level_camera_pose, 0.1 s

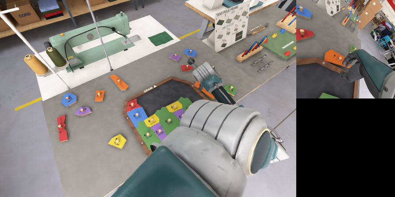R 320 615 435, 0 100 0, 88 0 47, 21, tips 15 29 125, 24 65 125, 6 65 125, -10 40 66, -21 39 59. Base. Head -44 59. Camera 696, 0 86 51, 100 0 0
R580654359500600500588500547021t500500500i500500500m500500500r500500500l500500500 B500500500 E500500

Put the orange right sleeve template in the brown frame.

R587655365499600500594500535021l501500500
